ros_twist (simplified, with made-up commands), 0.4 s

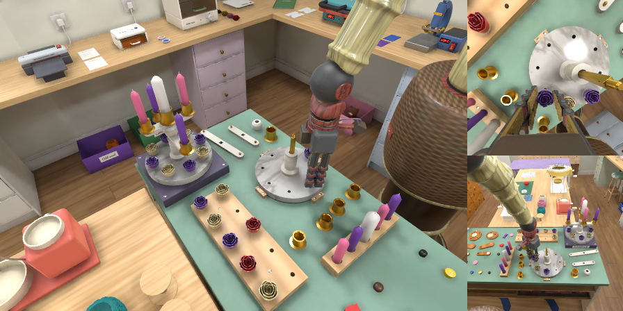R 435 298 77, 0 0 -100, 23 -97 0, 34. Camera 468 812 639, 25 -67 -70, -96 -28 -7

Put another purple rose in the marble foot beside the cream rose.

twist: {linear: {x: 0.003, y: 0.001, z: -0.046}, angular: {x: 0.00, y: 0.00, z: 0.00}}
gripper: {position: 0.028}
